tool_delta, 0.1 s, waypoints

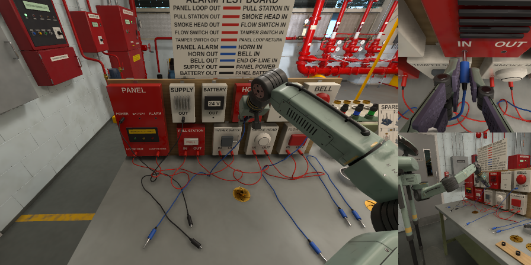R 183 306 596, -1 75 66, 100 -1 2, 13. Base. Camera 567, 0 53 85, 100 0 0

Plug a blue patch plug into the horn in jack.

R501500501500512500487 B500500500
